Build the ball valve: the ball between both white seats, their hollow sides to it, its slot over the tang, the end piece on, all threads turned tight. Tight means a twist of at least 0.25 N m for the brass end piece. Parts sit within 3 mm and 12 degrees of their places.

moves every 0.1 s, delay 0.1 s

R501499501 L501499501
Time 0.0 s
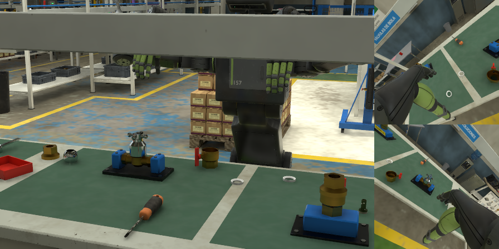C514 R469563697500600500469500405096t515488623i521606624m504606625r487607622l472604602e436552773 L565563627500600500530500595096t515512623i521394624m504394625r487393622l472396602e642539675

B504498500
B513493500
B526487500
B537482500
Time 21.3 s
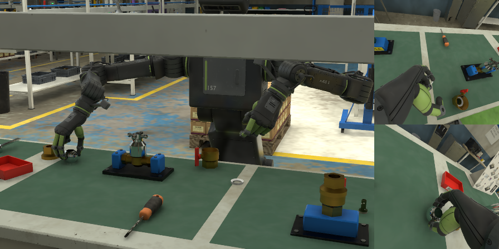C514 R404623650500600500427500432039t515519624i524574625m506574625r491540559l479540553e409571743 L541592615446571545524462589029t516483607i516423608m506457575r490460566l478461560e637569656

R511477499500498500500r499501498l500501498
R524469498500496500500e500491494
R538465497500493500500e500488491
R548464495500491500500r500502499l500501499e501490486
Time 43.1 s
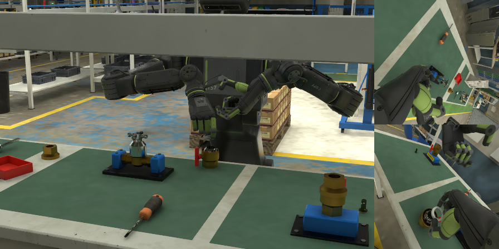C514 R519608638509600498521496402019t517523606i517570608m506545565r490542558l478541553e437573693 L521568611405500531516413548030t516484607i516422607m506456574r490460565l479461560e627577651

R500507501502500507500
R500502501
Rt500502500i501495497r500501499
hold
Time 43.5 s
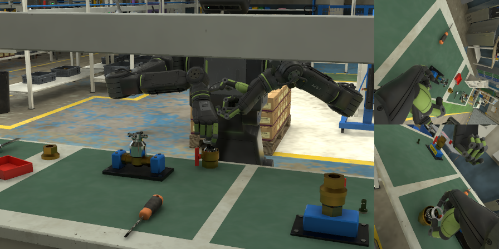C514 R519610638500600500521500402019t517523606i517570608m506545565r490542558l478541553e441571690 L521568611405500531516413548030t516484607i516422607m506456574r490460565l479461560e627577651

hold
hold
R500500501500500501500
hold
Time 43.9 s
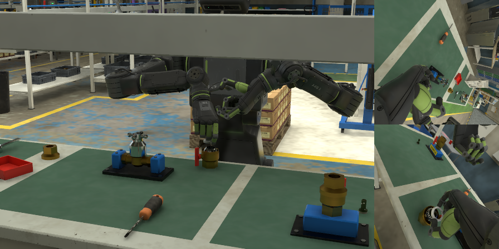C514 R519610638500600500521500402020t517522607i518570607m506545565r490542557l479541552e441571690 L521568611405500531516413548030t516484607i516422607m506456574r490460565l479461560e627577651

hold
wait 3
L498498502
hold
hold
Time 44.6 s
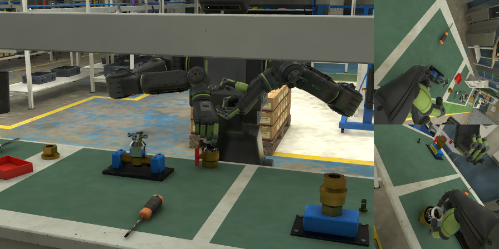C514 R519611638499600500521500402020t517522607i518570607m506545565r490542557l479541552e442571689 L521568611405500531516413548030t516484607i516422607m506456574r490460565l479461560e627577651

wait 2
R500501502500500499500
R500504501
R500504501
R501504501501500500500
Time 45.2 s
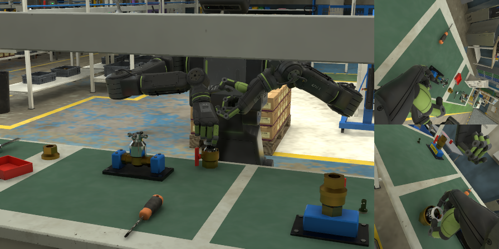C514 R519612638500600500521500402020t517522607i518570607m506545565r490542557l479541552e442572690 L521568611405500531516413548030t516484607i516422607m506456574r490460565l479461560e627577651

R501504501
R500503501500500499500
R499502501
R499502501
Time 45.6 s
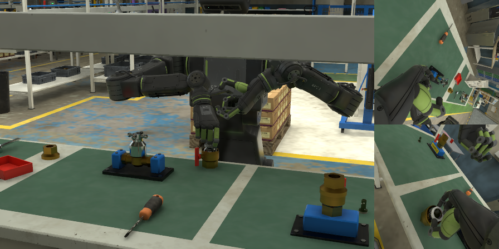C514 R519614638501600501521501402020t517522607i518570607m506545565r490542557l479541552e442573690 L521568611405500531516413548030t516484607i516422607m506456574r490460565l479461560e627577651

R500503501
R500503501
R500503501t499503498i500496499
R499503501
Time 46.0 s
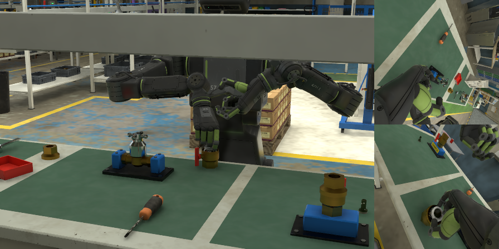C514 R519616638501600501521501402020t517522607i518570607m506545565r490542557l479541552e442574690 L521568611405500531516413548030t516484607i516422607m506456574r490460565l479461560e627577651

R499503502
R499498501
R499498501
hold
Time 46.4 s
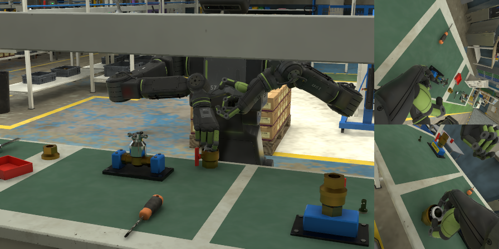C514 R519616638501600501521501402019t517523606i517570607m506545565r490542557l479541552e442574690 L521568611405500531516413548030t516484607i516422607m506456574r490460565l479461560e627577651

hold
hold
hold
Rt500501500i500497500
Rt500501500i500499500
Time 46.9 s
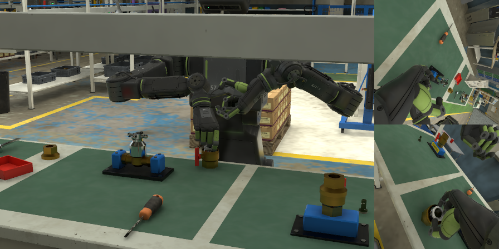C514 R519616638501600501521501402019t517523606i517570607m506545565r490542557l479541552e442574690 L521568611405500531516413548030t516484607i516422607m506456574r490460565l479461560e627577651

Rt500498500i500502500
Rt499496500i500504499
Rt498493501i499507500m500500502r500499502l500499501
Rt499494501i499506500m500499505r500499504l501498503
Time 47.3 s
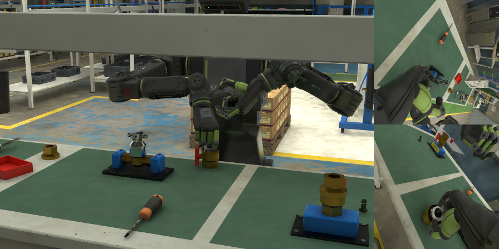C514 R519616638501600501521501402024t516520606i517574607m506545565r490542557l479541552e442574690 L521568611405500531516413548030t516484607i516422607m506456574r490460565l479461560e627577651

Rt500497500i499503500m500500506l501497503
Rm500500506l500499504
Rm500500504r500500502
Rm500499503r500500502l500501503
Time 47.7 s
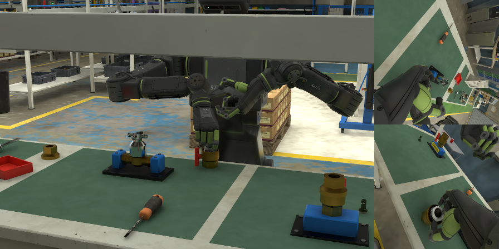C514 R519616638501600501521501402030t516516607i516578607m506544572r490541561l479538556e442574690 L521568611405500531516413548030t516484607i516422607m506456574r490460565l479461560e627577651

Rr500500502l501500502
Rm500500501r500500502
Rr500500502l500500501
R500487501
R500463501r500499501
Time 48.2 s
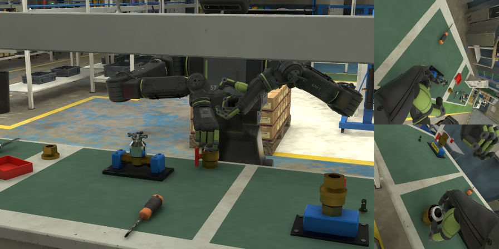C514 R519615638501600501521501402029t516516607i516578607m506544574r490541565l479539559e442574690 L521568611405500531516413548030t516484607i516422607m506456574r490460565l479461560e627577651

R500456501r500499501
R499475502
R499494502
R499499501
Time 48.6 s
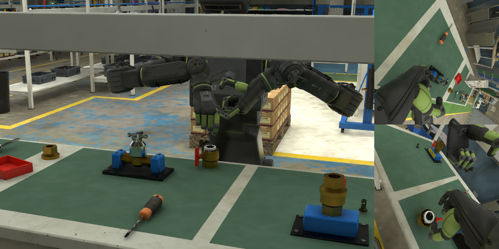C514 R519603638501600501521501402029t516516607i516578607m506544574r490540566l478539559e442567689 L521568611405500531516413548030t516484607i516422607m506456574r490460565l479461560e627577651

hold
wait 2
Rt501499503i500502505m500500503
Rt502493512i501511514m499503520
Rt500483516i502521516m498524542
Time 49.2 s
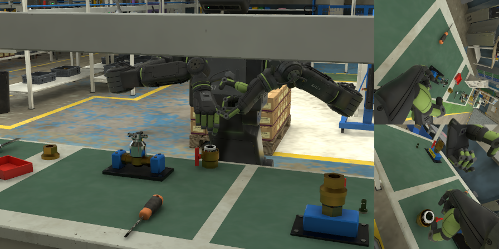C514 R519603638501600501521501402030t516516607i516579609m506544575r490540566l478539559e442567689 L521568611405500531516413548030t516484607i516422607m506456574r490460565l479461560e627577651

Rt500476512i507522510m499547544
Rt499480505i506514503m501558529
Ri505506500m502536509
Rt498495499m501520501
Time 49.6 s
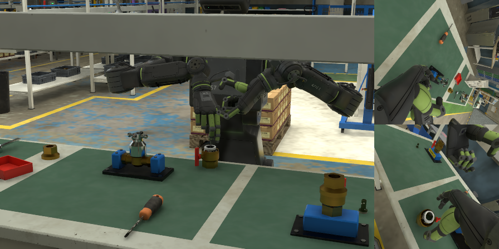C514 R519603638501600501521501402087t517492624i521604624m505586624r490540566l478539559e442567689 L521568611405500531516413548030t516484607i516422607m506456574r490460565l479461560e627577651

hold
Rt499499500m500505500
hold
hold
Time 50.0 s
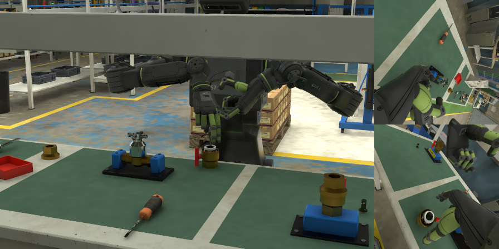C514 R519603638501600501521501402096t515487623i523605624m506606625r490540566l478539559e442567689 L521568611405500531516413548030t516484607i516422607m506456574r490460565l479461560e627577651

R485497504500504500500t500506502i501493501m500494500
R468494507500509500500t500514501i501485501m500488500
R454491510500513500500t500513501i500486501m500488500
R446490512500515500500t500510500i500489500m500488500
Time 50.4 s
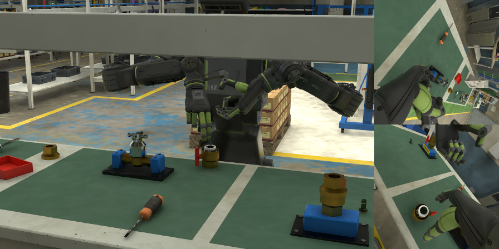C514 R510601639501600501512501401085t515496625i524594626m506598625r490540566l478539559e438566692 L521568611405500531516413548030t516484607i516422607m506456574r490460565l479461560e627577651

R443489512500517501500t500505500i500496500m500495500
R443489511500517501500i500497500m500495500
R443490511500517501500t500503499m500496500
R443491512500517501500t500499500i500497500m500496500
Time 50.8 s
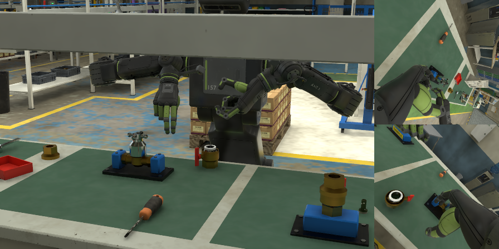C514 R485597644501600500487501401069t515504625i524587626m506589625r490540566l478539559e424564705 L521568611405500531516413548030t516484607i516422607m506456574r490460565l479461560e627577651

R443492512500517500500t500503500i500499500
R443495512501516500500i500499500
R443500512501516501500i500501500
R444504511500517501500i500499500m500498500
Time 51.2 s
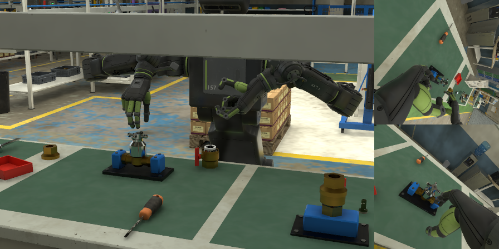C514 R459595649501600501462501408064t515507625i524586626m506586625r490540566l478539559e415562722 L521568611405500531516413548030t516484607i516422607m506456574r490460565l479461560e627577651

R444506511500517501500i500501500m501500500
R444507511500517501500
R444508511500517500500m500501500
R443508511500517500500
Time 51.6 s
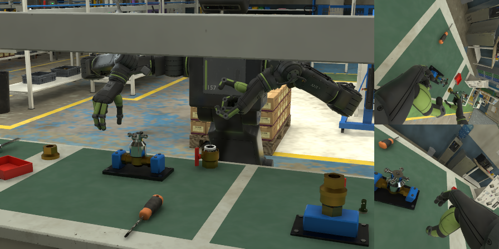C514 R434598653501600501439501421064t515507625i524586626m507586625r490540566l478539559e410563736 L521568611405500531515413548030t516484607i516422607m506456574r490460565l479461560e627577651

R443508511499517501500
R445508512500517501500
R445507511500517501500
R445508511500516501500
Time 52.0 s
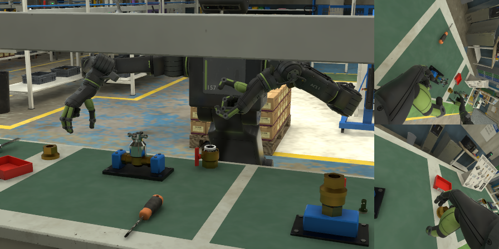C514 R409602657501600501421501439064t515507625i524587626m506586625r490540566l478539559e408564746 L520568611405500531515413548030t516484607i516422607m506456574r490460565l479461560e627577651

R447510511500516501500
R453512510499516501500
R468515507499513501500
R482515504500510501500
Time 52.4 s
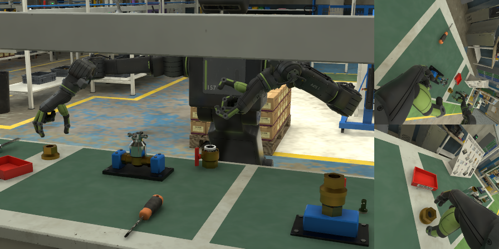C514 R386607661500600500408500460064t515507625i524587626m506586625r490540566l478539559e408565749 L520568611405500531515413548030t516484607i516422607m506456574r490460565l479461560e627577651

R493511502500506501500
R498506501500503501500
hold
hold
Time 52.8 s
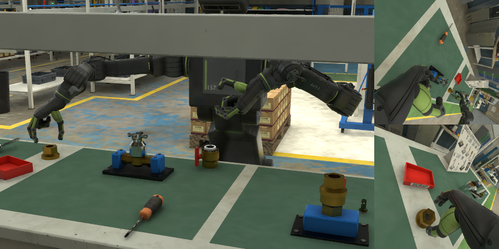C514 R383612662500600500406500467064t515507625i524587626m506586625r490540566l478539559e408566748 L520568611405500531515413548030t516484607i516422607m506456574r490460565l479461560e627577651

R502499500500500500500
hold
hold
R501498501
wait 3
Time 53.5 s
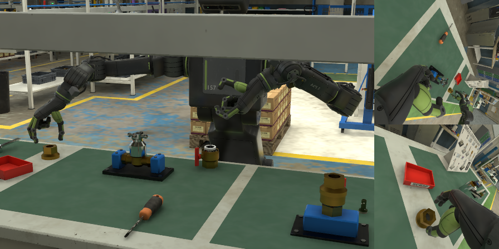C514 R383612662500600500406500467064t515507625i524587626m506586625r490540566l478539559e408566748 L520568611405500531515413548030t516484607i516422607m506456574r490460565l479461560e627577651

hold
R502498500
hold
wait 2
R503509500500497500500t500502500i500499500m500499500
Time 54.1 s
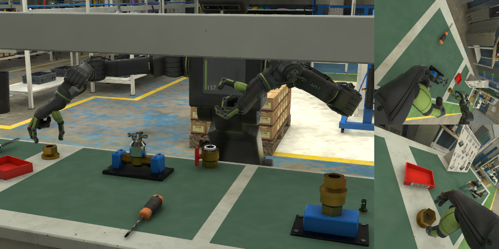C514 R383612662500600500405500467064t515507625i524587626m506586625r490540566l478539559e408566747 L520568611405500531515413548030t516484607i516422607m506456574r490460565l479461560e627577651

R504519500500495500500t500511500i500495500m500494500r500500499l501500499
R503519501500496500500t500502500i500499500m500498500r500500501l501500500
R502513501t501513499i499493500m500493499r500500499l500500499
R501506500t500498500i500499500m501500500r500500501l500500501
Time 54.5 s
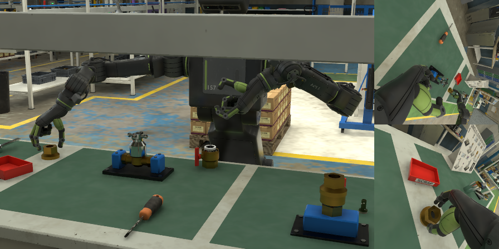C514 R384619662500600500407500462055t515513625i524584626m506583625r490540566l479539559e408568748 L520568611405500531515413548030t516484607i516422607m506456574r490460565l479461560e627577651

Rm500501500
hold
Rt500504500i500495500m500495500
Rt500504500i500495500m500495500
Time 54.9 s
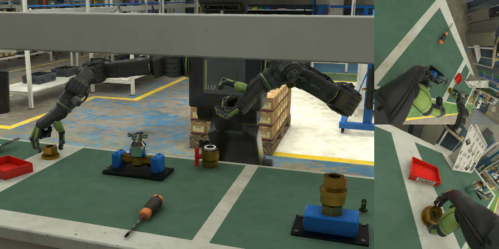C514 R384620661500600500407500462055t515512625i524582626m506583625r490540566l479539560e408568748 L520568611405500531515413548030t516484607i516422607m506456574r490460565l479461560e627577651

Rt500504500i500495500m500495500
Rt500504500i500495500m500495500
Rt500504500i500495500m500495500
Rt500504500i500494500m500495500
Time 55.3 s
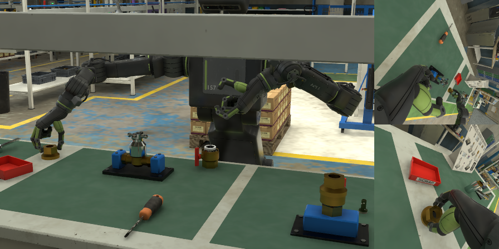C514 R384620661500600500407500462042t515518625i524575626m506576625r490540566l479539560e408568748 L520568611405500531515413548030t516484607i516422607m506456574r490460565l479461560e627577651

Rt500504499i500497499m500498499
R502499501t501516497i499493498m500494498r500500498l500501498
Rt502527493i499489497m500489496r500500497l501500497
Rt502529492i499486497m499487496l501500497
Rt503529492i499485497m499486496r500500497l501500497
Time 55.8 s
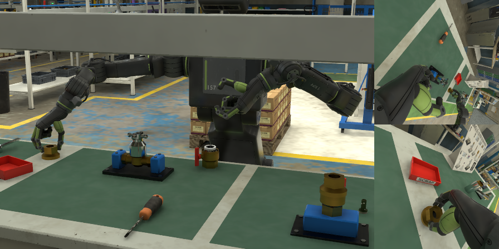C514 R384621661500600500407500462039t515520624i524574625m507574625r490540565l479539558e408568748 L520568611405500531515413548030t516484607i516422607m506456574r490460565l479461560e627577651

Rr500500497
Ri498485497r500500497l500500498
Rr500500497l500500498
hold
